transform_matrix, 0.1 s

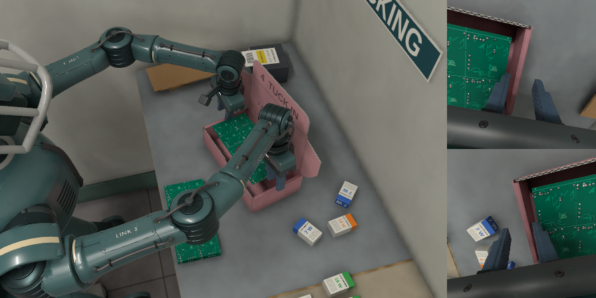R 614 -122 861, 1 -17 -99, -10 98 -17, 33. L 589 153 853, -2 16 -99, -10 98 16, 33. Base. Camera 257 -652 1821, 23 56 -80, 92 -39 -1
right matrix: -0.995 -0.098 0.011 0.614 -0.099 0.981 -0.167 -0.122 0.006 -0.167 -0.986 0.861; gripper: 0.033
left matrix: -0.995 -0.099 -0.023 0.589 -0.101 0.982 0.158 0.153 0.007 0.160 -0.987 0.853; gripper: 0.033
base: 0.000 0.000 0.000

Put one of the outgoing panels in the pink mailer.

right matrix: -0.992 -0.126 0.022 0.623 -0.128 0.980 -0.150 -0.110 -0.003 -0.152 -0.988 0.861; gripper: 0.035
left matrix: -0.995 -0.102 -0.019 0.596 -0.104 0.984 0.142 0.152 0.004 0.143 -0.990 0.853; gripper: 0.035
